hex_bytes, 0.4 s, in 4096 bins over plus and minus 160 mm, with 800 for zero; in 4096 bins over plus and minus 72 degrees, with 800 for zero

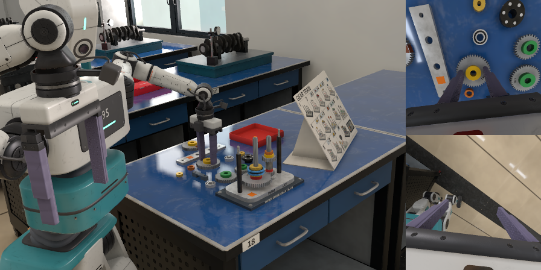R -219 333 675, 0 100 0, -34 0 -94, 128. L -24 706 1667, 0 100 0, 67 0 -74, 52. Base. Camera 731, -2 34 94, 100 6 0

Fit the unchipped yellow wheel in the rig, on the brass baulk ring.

8008008008008008000008018027DB800800800C6D800800800
